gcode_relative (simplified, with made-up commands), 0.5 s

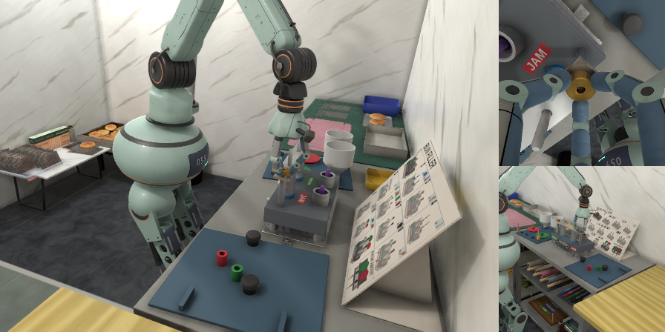R 442 -227 194, 0 1 -100, -97 -23 0, 23, tips 0 -20 147, 15 9 146, -19 9 147. Base. Camera 604 -993 543, -29 87 -41, 94 34 5

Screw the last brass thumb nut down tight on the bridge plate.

G91 G1 X-0.3 Y0.6 Z2.1 A-0.2 B0.2 C-12.4 S32.6
M100 (thumb) 0.0 -16.6 4.6
M100 (index) 17.3 8.3 6.1
M100 (middle) -14.7 9.4 5.5
